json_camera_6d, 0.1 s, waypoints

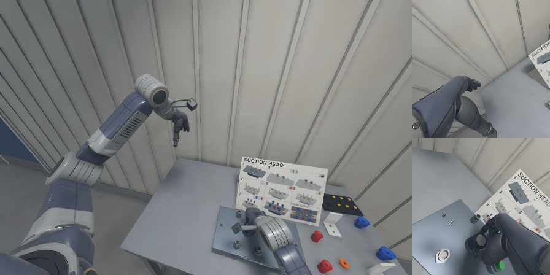R 184 388 597, -1 85 53, 4 -53 85, 19, tips 14 23 124, 16 69 125, 7 45 63, -10 42 56, -22 42 51. L -102 -6 569, 0 85 53, -25 52 -82, 96, tips 15 12 123, 21 -106 124, 4 -106 125, -13 -107 122, -28 -104 102. Base. Camera 767, 0 -84 -54
{"right": {"position": [0.184, 0.388, 0.597], "rotation": [-0.999, -0.026, 0.031, 0.040, -0.532, 0.846], "gripper": 0.019, "thumb": [0.014, 0.023, 0.124], "index": [0.016, 0.069, 0.125], "middle": [0.007, 0.045, 0.063], "ring": [-0.010, 0.042, 0.056], "little": [-0.022, 0.042, 0.051]}, "left": {"position": [-0.102, -0.006, 0.569], "rotation": [0.968, 0.134, -0.212, -0.250, 0.517, -0.818], "gripper": 0.096, "thumb": [0.015, 0.012, 0.123], "index": [0.021, -0.106, 0.124], "middle": [0.004, -0.106, 0.125], "ring": [-0.013, -0.107, 0.122], "little": [-0.028, -0.104, 0.102]}, "base": [0.000, 0.000, 0.000]}

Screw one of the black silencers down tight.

{"right": {"position": [0.184, 0.387, 0.596], "rotation": [-0.690, -0.386, 0.612, 0.724, -0.368, 0.584], "gripper": 0.003, "thumb": [0.018, 0.044, 0.119], "index": [0.018, 0.051, 0.120], "middle": [0.007, 0.044, 0.063], "ring": [-0.010, 0.043, 0.055], "little": [-0.021, 0.042, 0.051]}, "left": {"position": [-0.102, -0.006, 0.570], "rotation": [0.968, 0.134, -0.212, -0.250, 0.518, -0.818], "gripper": 0.096, "thumb": [0.015, 0.012, 0.123], "index": [0.021, -0.106, 0.124], "middle": [0.004, -0.106, 0.125], "ring": [-0.013, -0.107, 0.122], "little": [-0.028, -0.104, 0.102]}, "base": [0.000, 0.001, 0.000]}
